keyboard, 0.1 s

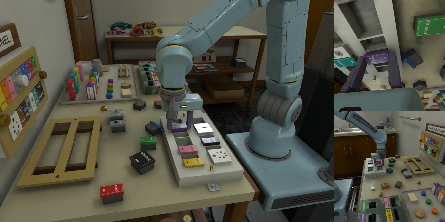R 21 340 532, 0 100 0, -98 0 -18, 43. Camera 388, 1 48 87, 100 -2 0

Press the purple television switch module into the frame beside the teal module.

> f1 x10
